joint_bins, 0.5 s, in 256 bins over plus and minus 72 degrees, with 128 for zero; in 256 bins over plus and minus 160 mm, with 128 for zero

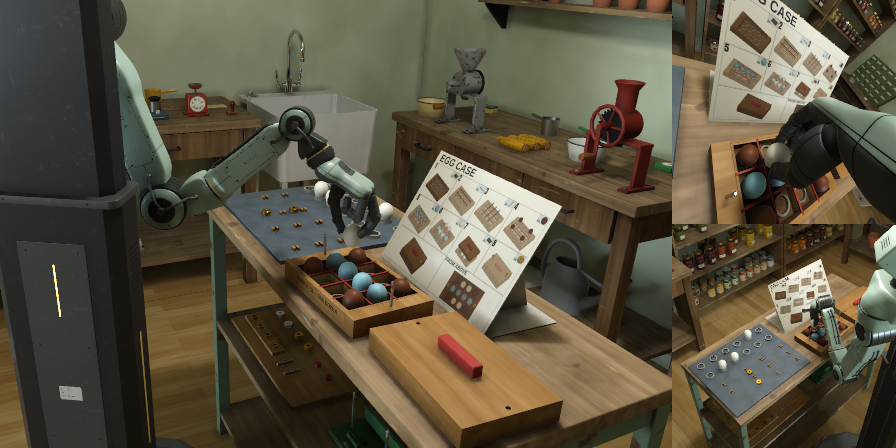R joints 85 13 117 -9 -93 12, 118 -538 136, 1 -1 -100, -18 -98 1, 29, tips 20 32 148, 31 81 150, 7 80 150, -14 52 68. Torso joints 709. Base. Camera -1223 -587 674, 93 6 -37, 8 -100 4

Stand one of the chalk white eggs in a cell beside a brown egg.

154 125 130 143 130 108 32 128 128 128 128 128 128 128 128 128 128 128 128 128 128 128 128
